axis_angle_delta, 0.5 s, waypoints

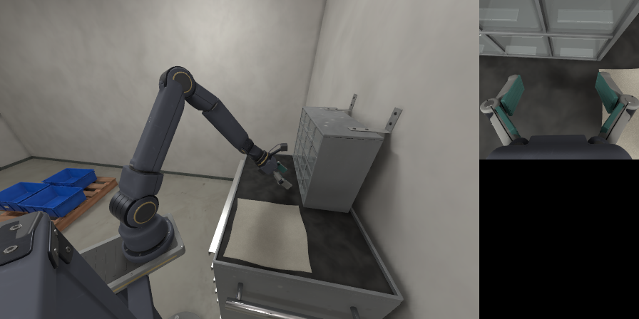R 627 -60 1032, 61 -48 -63, -63 -77 -2, 96. Camera 161 -386 1432, 49 71 -50, 82 -57 0

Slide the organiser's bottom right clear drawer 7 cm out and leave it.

position: -1.5 -1.6 -0.7; rotation: -0.14 0.05 -0.99 5.8
